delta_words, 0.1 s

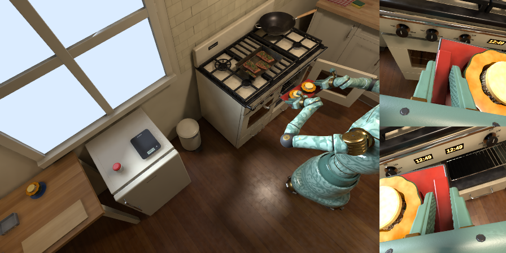R 797 1238 1053, -40 65 64, 84 -1 54, 22. L 564 1238 902, -42 64 64, 84 0 54, 22. Base. Camera 2218, -11 85 51, 99 13 0

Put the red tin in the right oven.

R right 4 down 18 away 3 ccw 1 close 22 L right 7 down 18 near 3 ccw 1 close 22 B500500500
